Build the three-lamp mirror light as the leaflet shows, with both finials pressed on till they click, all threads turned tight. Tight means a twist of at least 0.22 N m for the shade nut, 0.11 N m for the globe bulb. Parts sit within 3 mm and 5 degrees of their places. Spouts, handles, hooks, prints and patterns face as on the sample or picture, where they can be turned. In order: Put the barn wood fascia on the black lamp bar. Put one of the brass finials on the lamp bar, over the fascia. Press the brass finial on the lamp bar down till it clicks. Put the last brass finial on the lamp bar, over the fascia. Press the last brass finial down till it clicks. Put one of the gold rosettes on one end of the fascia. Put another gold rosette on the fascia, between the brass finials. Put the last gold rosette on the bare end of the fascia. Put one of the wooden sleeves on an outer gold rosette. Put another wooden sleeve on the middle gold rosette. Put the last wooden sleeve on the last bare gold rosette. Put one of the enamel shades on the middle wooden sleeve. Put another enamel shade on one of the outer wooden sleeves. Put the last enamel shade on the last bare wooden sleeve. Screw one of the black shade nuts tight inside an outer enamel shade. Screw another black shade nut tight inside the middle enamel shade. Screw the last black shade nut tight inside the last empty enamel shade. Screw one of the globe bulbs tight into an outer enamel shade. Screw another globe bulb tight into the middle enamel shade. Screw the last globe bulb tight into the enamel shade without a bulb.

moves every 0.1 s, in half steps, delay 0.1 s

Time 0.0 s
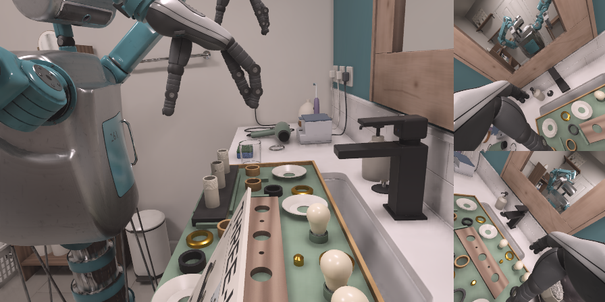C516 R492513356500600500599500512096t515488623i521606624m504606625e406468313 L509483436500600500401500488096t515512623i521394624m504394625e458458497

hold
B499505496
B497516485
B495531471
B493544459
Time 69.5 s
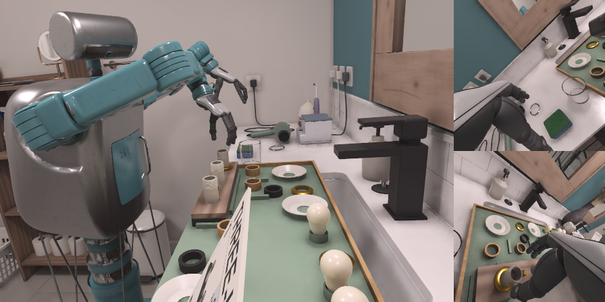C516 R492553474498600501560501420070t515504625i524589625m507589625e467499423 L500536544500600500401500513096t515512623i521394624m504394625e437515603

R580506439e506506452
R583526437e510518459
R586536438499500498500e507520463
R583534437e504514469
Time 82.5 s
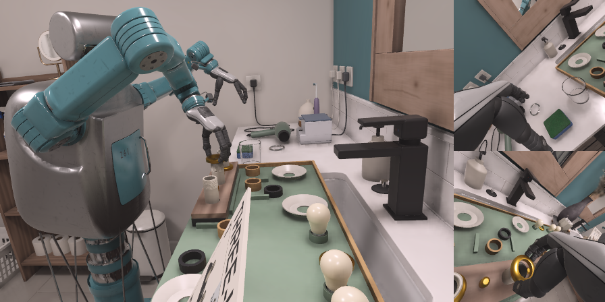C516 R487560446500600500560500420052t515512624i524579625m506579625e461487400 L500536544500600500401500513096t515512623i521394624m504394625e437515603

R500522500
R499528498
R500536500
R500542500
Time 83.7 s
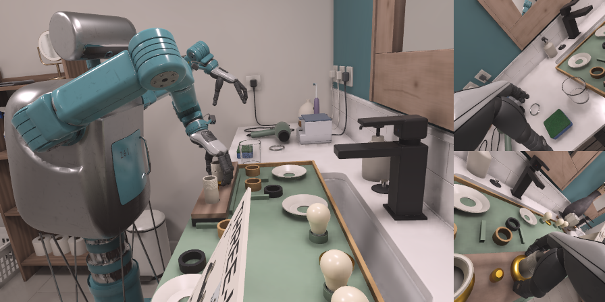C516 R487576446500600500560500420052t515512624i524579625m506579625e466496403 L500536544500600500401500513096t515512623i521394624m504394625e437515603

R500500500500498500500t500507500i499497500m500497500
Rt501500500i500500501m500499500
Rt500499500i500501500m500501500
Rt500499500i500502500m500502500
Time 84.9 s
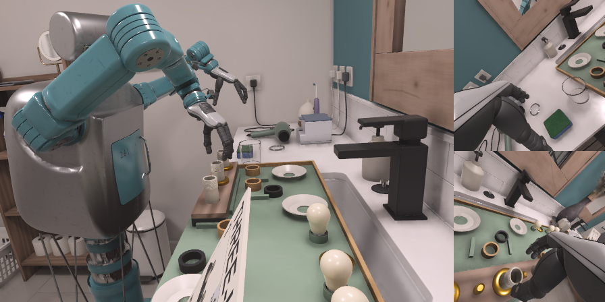C516 R489555443500600500559500419067t515506624i524588626m506588626e460486398 L500536544500600500401500513096t515512623i521394624m504394625e437515603

R553492411500508500500
R557502409500508500500
R555506410499508498500
R555504410499508498500e483514454
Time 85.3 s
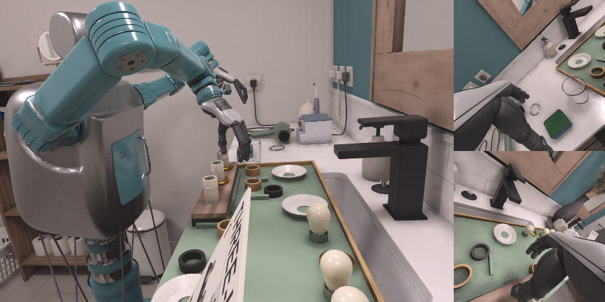C516 R500554425500600501554501416067t515506624i524588626m506588626e456487384 L500536544500600500401500513096t515512623i521394624m504394625e437516603

R555504410497508499500
R555504410500508500500
R553506411500508500500
R553506411499508498500
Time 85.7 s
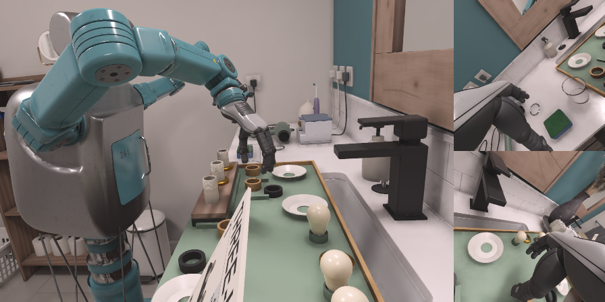C516 R512554406499600501549501413067t515506624i524588626m506588625e452491375 L500536544500600500401500513096t515512623i521394624m504394625e437516603

R555504410499510498500e494512483
R555504410499510498500
R555504410499508498500
R553506411499508498500
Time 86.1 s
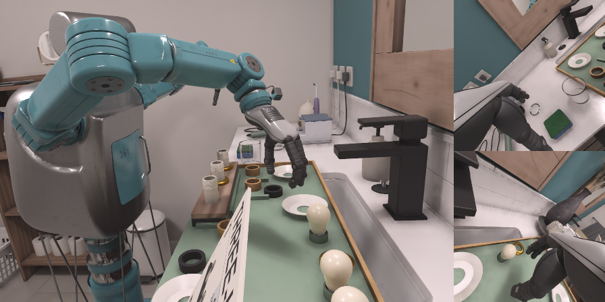C516 R523555386500600500543500410067t515506624i524588626m506588625e451494370 L500536544500600500401500513096t515512623i521394624m504394625e437515603

R553508411499508498500
R552512414499506498500
R547530424499508498500
R538548439499510498500
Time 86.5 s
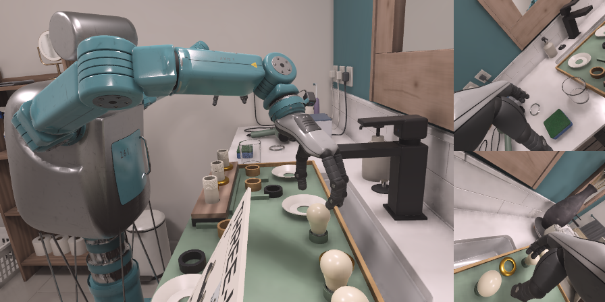C516 R534558367500600500538500407067t515506624i524588626m506588625e454500370 L500536544500600500401500513096t515512623i521394624m504394625e437515603

R524566466e520536513
R510572489
R501558502
R499538503500500500500
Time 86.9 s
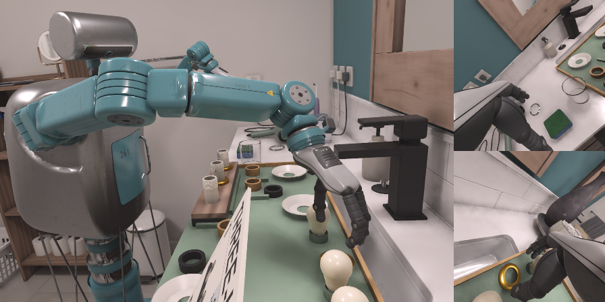C516 R538571361500600500534500406067t515506624i524588626m506588625e458508372 L500536544500600500401500513096t515512623i521394624m504394625e437515603

R499518503
hold
hold
R500500500
R500502500
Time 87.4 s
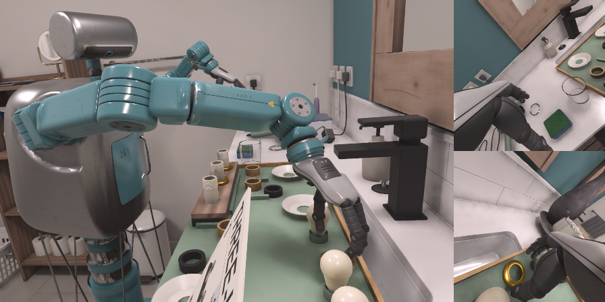C516 R538575361500600500534500406067t515506624i524588626m506588625e459511372 L500536544500600500401500513096t515512623i521394624m504394625e437515603

R500512500
R499524503
R499536503
R501542502
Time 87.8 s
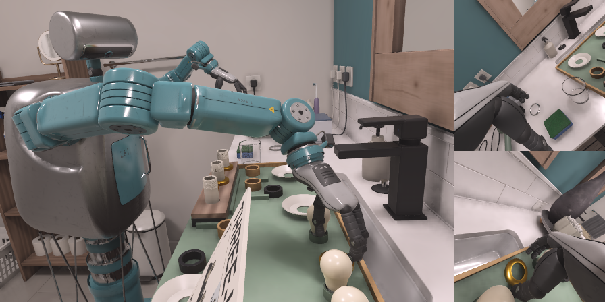C516 R538578361500600500534500406067t515506624i524588626m506588625e459512372 L500536544500600500401500513096t515512623i521394624m504394625e437515603

R500536500
R500524500
R500512500
hold
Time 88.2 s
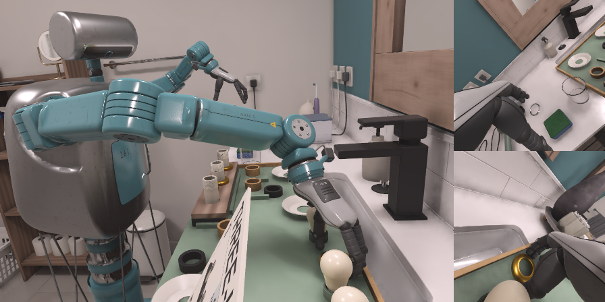C516 R538585361500600500534500406067t515506624i524588626m506588625e460516372 L500536544500600500401500513096t515512623i521394624m504394625e437515603

hold
Rt500506500i500497500m500495500
hold
Rt500506500i500497500
Rt500505500i500497500m500495500
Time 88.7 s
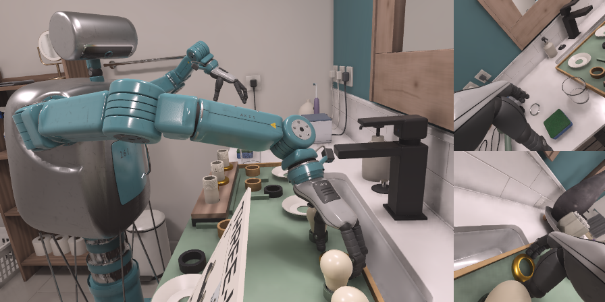C516 R538585361500600500534500406061t515510624i524586626m506586625e460516373 L500536544500600500401500513096t515512623i521394624m504394625e437515603

Rt500504500i500497500m500495500
Rt500504500i500496500m500495500
Rt500504500i500501500m500495500
Rt500499500m500495500
Rt500502500i500499500m500499500
Rt500507499i500496499m500496499
Rt501513499i500493500m500494499
Ri499494500m500493499
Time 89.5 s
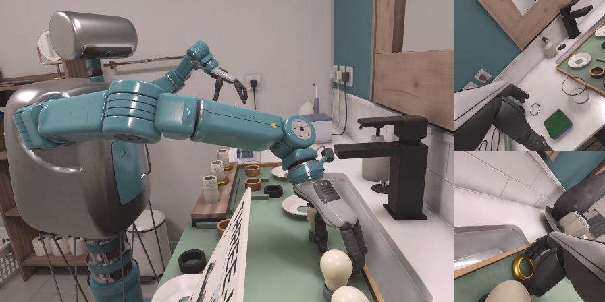C516 R538585361500600500534500406053t515515624i524582625m506583625e460516373 L500536544500600500401500513096t515512623i521394624m504394625e437515603

R500494500t501513499i499493500m500492499
R500482500i499492499
R499458498t501513498e496474498
R499432498i500494499e493458500
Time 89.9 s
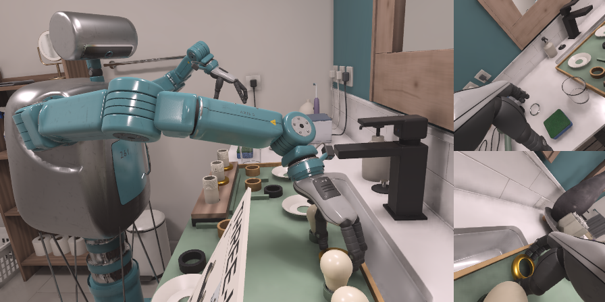C516 R538582361500600500534500406051t515515625i524581626m506581625e460516372 L500536544500600500401500513096t515512623i521394624m504394625e437515603

R500412500t501513498i500493500m500493499
R499404503t500508499i500494500m500494500
R484418517t499495502i500499501m500500501
R481456519t499497502i500496500m500497501
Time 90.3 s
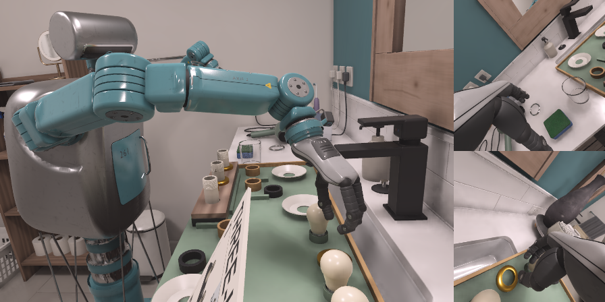C516 R538564362500600500534500406026t516531623i523572625m506572624e458507372 L500536544500600500401500513096t515512623i521394624m504394625e437515603

R490488511t499499501i500495500m500496500
Rt500503500m500495500
R500500500t500504500i500495500m500495500
Rt500503500i500495500m500496500
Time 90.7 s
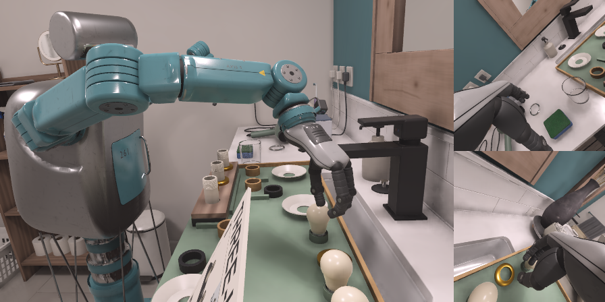C516 R536561364500600500534500406024t515529624i523567625m506568625e456503371 L500536544500600500401500513096t515512623i521394624m504394625e437515603

R500500500t500503500i500495500m500495500
Rt500503500i500495500m500495500
Rt500504500i500495500m500496500
Ri500495500m500495500
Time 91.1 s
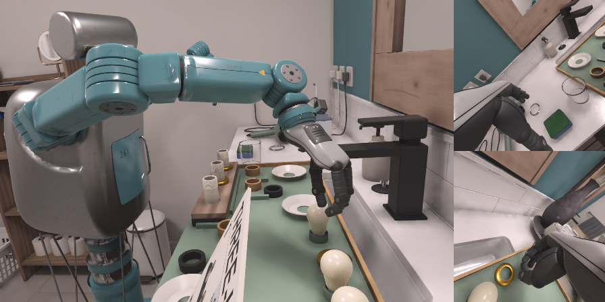C516 R536561364500600500534500406014t515533624i524561625m506562625e456503371 L500536544500600500401500513096t515512623i521394624m504394625e437515603

Rt500504500i500495500m500495500
Rt500504500i500495500m500495500
Rt500504500i500494500m500495500
Rt499504500i500495500m500495500
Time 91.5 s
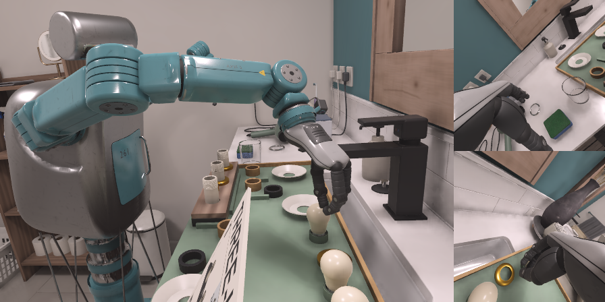C516 R536561364500600500534500406003t516537624i524555626m506556625e456503371 L500536544500600500401500513096t515512623i521394624m504394625e437515603

R502498496t499494500i500508500m500506500
R506492491t500487500i500517501m500513500
R512502488t500482500i500519500m500518500
R512528488t500482500i500518499m500518500
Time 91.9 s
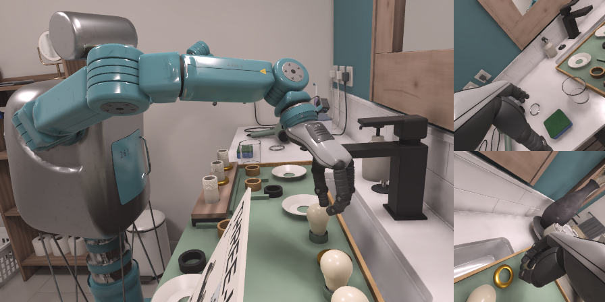C516 R537560363500600500534500406018t515531624i524564626m506563625e456503371 L500536544500600500401500513096t515512623i521394624m504394625e437515603

R509552492t500482500i500517499m500518500
R504562495t500484500i500516500m500516500
R502558499i500510500
R500542500
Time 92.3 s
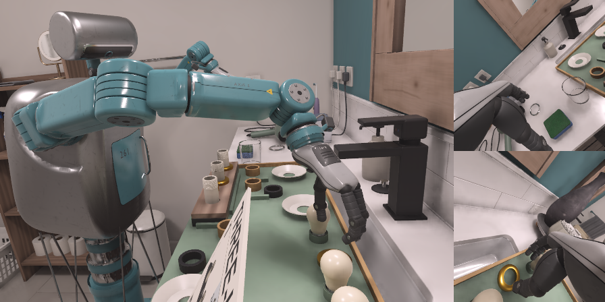C516 R538571361500600500534500406061t515509625i524585626m506585625e458509372 L500536544500600500401500513096t515512623i521394624m504394625e437515603

R500524500
hold
hold
R500500500
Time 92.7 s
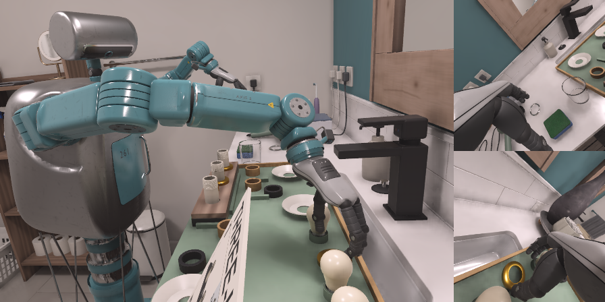C516 R538575361500600500534500406067t515506625i524588626m506588625e459512372 L500536544500600500401500513096t515512623i521394624m504394625e437515603

hold
R500506500
R500516500
R498528501497500499500e505506504
R498538501
R500538500
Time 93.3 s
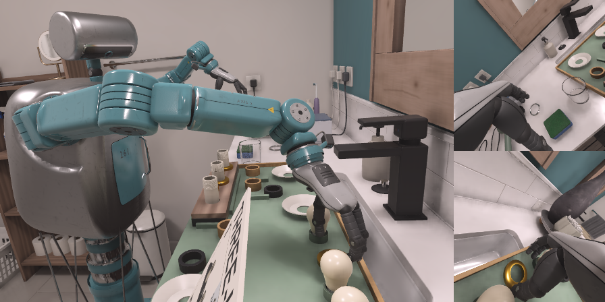C516 R538578361500600499534499406067t515506625i524588626m506588625e459513372 L500536544500600500401500513096t515512623i521394624m504394625e437515603

R500532500
R500520500
hold
hold
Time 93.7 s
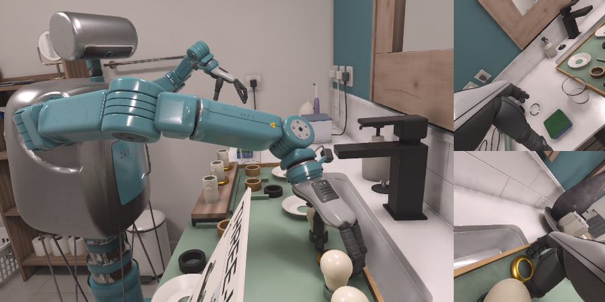C516 R538585361500600499534499406067t515506625i524588626m506588625e460516372 L500536544500600500401500513096t515512623i521394624m504394625e437516603

hold
Rt500505500i500496500m500495500
hold
Ri500496500m500495500
Rt500505500i500496500m500495500
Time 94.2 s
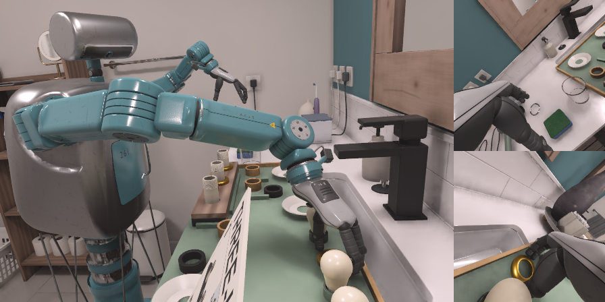C516 R538585362500600499534499406062t515507624i524584626m506584625e460516372 L500536544500600500401500513096t515512623i521394624m504394625e437516603

Ri500495500m500495500
Ri500495500m500495500
Rt501505500i500495500m500495500
Ri500495500m500495500
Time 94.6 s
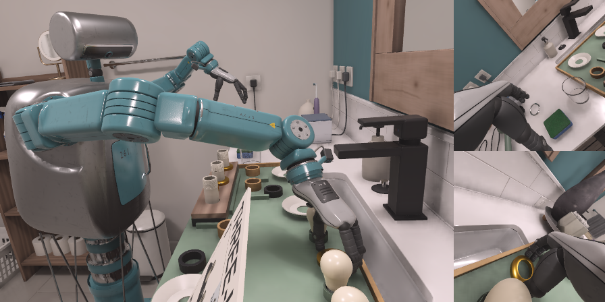C516 R538585362500600499534499406055t515509624i524579626m506578625e460516372 L500536544500600500401500513096t515512623i521394624m504394625e437516603

Rt501500500i500498500m501500500
Rt500505500i500498499m500498499
Rt500511499i499496499m500496498
Rt501516499i499494499m500494498
R500498500t501515499
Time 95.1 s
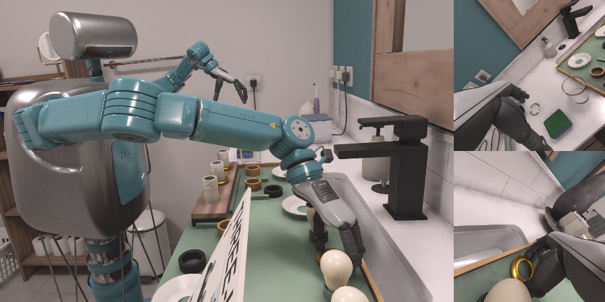C516 R538585361500600499534499406052t515509624i524577625m506576625e460516372 L500536544500600500401500513096t515512623i521394624m504394625e437516603

R502484499t501515499i500493499m500493499
R502462499
R500434500
R498414501
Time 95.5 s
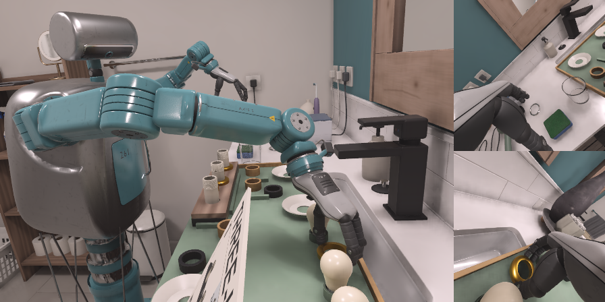C516 R538580361500600499534499406051t515510624i524576625m506576625e459514372 L500536544500600500401500513096t515512623i521394624m504394625e437516603

R499404503e489452502
R486412516e486446499
R460434541
R437458565
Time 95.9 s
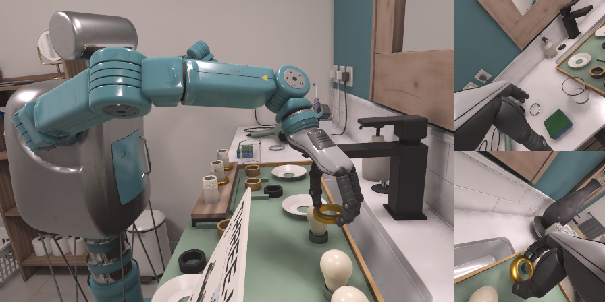C516 R536561364500600499534499406051t515510624i524576625m506576625e457504371 L500536544500600500401500513096t515512623i521394624m504394625e437515603

R426476574
R425486577501502502500
R424492579e481476493
R424494579e486474499
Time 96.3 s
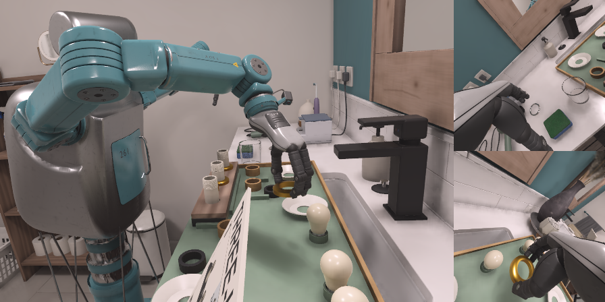C516 R521556379501600499534498406051t515510624i524576625m506576625e450497367 L500536544500600500401500513096t515512623i521394624m504394625e437515603

R423494581e489478502
R423494581e494476509
R424494579
R424494579
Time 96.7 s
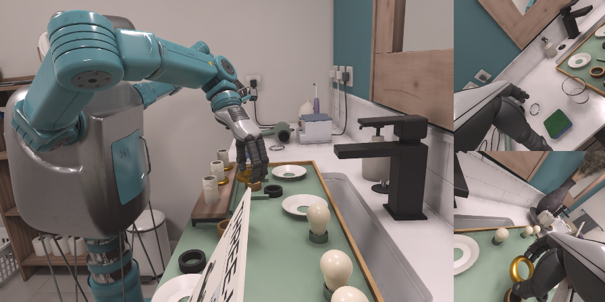C516 R504554396501600499534498406051t515510624i524576625m506576625e448492367 L500536544500600500401500513096t515512623i521394624m504394625e437515603

R424494579503502501500e508476528
R426502578e507462542
R432512573e511464548
R447522556502500503500e515484540
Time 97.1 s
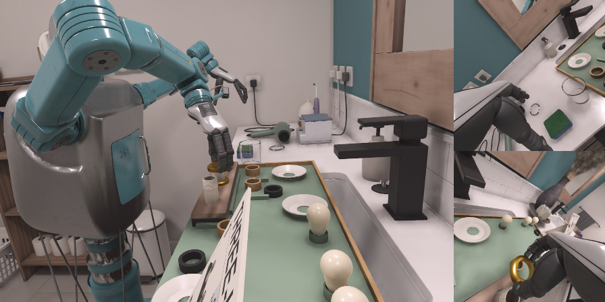C516 R488554412501600499533499406051t515510624i524576625m506576625e449486373 L500536544500600500401500513096t515512623i521394624m504394625e437515603

R471526530
R490526511
hold
hold
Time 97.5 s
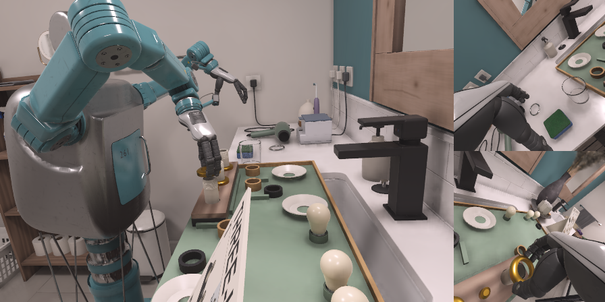C516 R483559418500600500533500406051t515510624i524576625m506576625e451484379 L500536544500600500401500513096t515512623i521394624m504394625e437515603

hold
R501504497
R501510494
R500516496
R501518497
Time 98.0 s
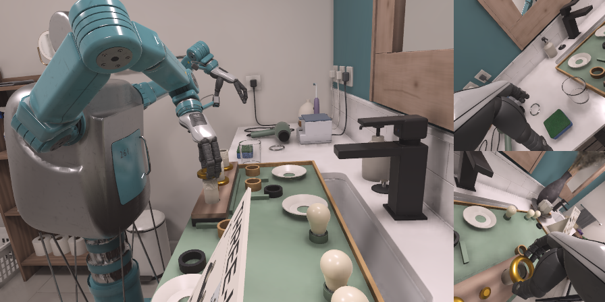C516 R483560418500600500533500406051t515510624i524576625m506576625e452485379 L500536544500600500401500513096t515512623i521394624m504394625e437515603

R499522498
R500526500
R500536500
R500544500
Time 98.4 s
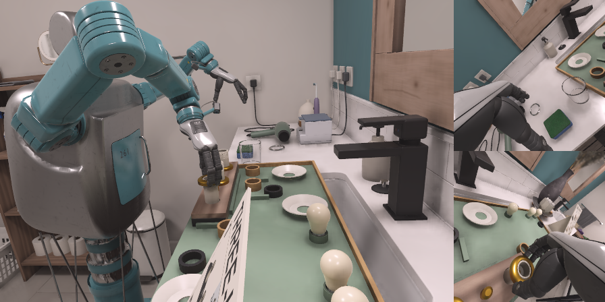C516 R483564417500600500533500406051t515510624i524576625m506576625e453488379 L500536544500600500401500513096t515512623i521394624m504394625e437515603

R500544500
R500542500
R500532500
R500520500
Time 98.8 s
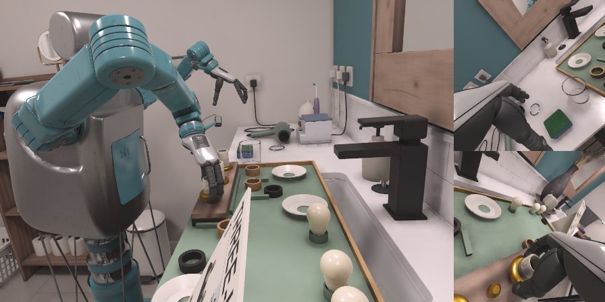C516 R483574417500600500533500406051t515510624i524576625m506576625e457493380 L500536544500600500401500513096t515512623i521394624m504394625e437515603

hold
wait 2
R500500500t501508500i499497500m500497500
R500500500500498500500t500501500i500499500m500499500
Rt500499500i500501500m500501500
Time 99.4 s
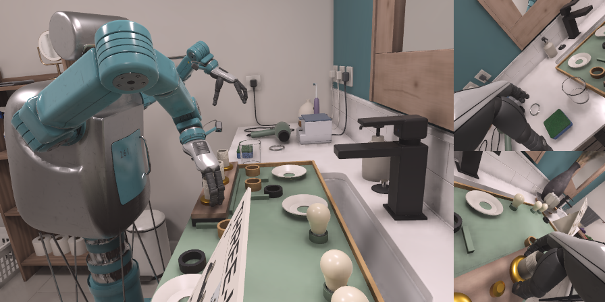C516 R483576417500600500533500406052t515510624i524576625m506576625e458494380 L500536544500600500401500513096t515512623i521394624m504394625e437515603

R500498500t500498500i500502500m500502500
R500488500t500498500i500502500m500503500e494486501
R500474500t500498500i500503500m500503500
R500448500t500495500i500509500m500509500
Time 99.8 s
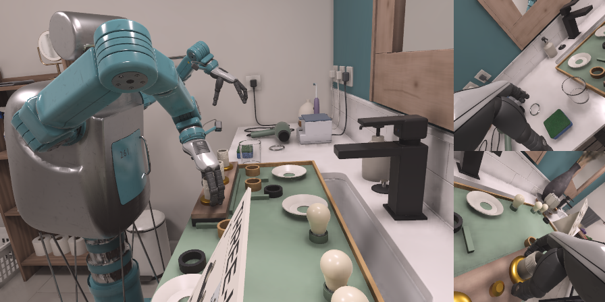C516 R483575417500600500534500406056t515508624i524578625m506579625e457493380 L500536544500600500401500513096t515512623i521394624m504394625e437515603

R500428500t500498500
R500428500500498500500
R500440500500492500500t500501500
R503456493500482500500t500501500
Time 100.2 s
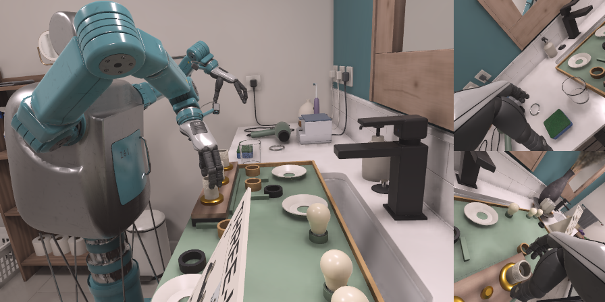C516 R483562417500600500535500406067t515505624i524587625m506587625e452487378 L500536544500600500401500513096t515512623i521394624m504394625e437515603

R505472485500470500500
R509482476500464500500
R511486468500464500500e460502450
R515490456500464500500
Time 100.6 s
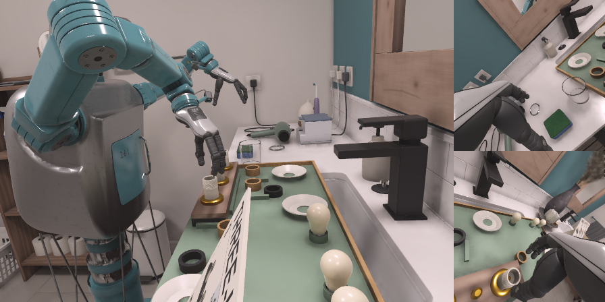C516 R484555414500600500552500415067t515505624i524587625m506587625e446485371 L500536544500600500401500513096t515512623i521394624m504394625e437516603

R519494446500464500500
R522498440500462500500
R522502440499462498500
R519506446499464498500
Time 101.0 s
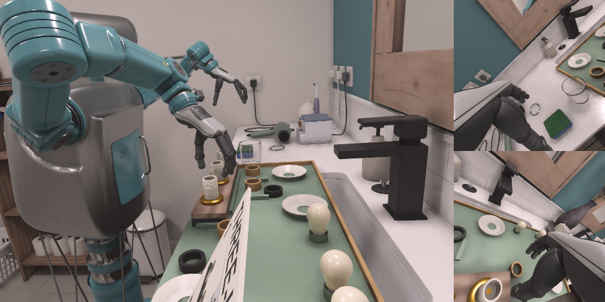C516 R488554404500600500573501432067t515506624i524587625m506587625e435489358 L500536544500600500401500513096t515512623i521394624m504394625e437515603

R515510456500464500500
R512516467500464500500
R509522476500464500500e462530472
R503530486500472500500
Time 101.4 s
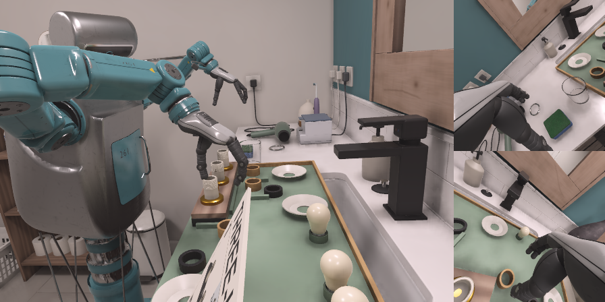C516 R491556394500600500589500454067t515506624i524587625m506587625e424498347 L500536544500600500401500513096t515512623i521394624m504394625e437515603

R501538494500480500500
R500558500500490500500e504536491
R500568500e513542494
R500558500e512532497
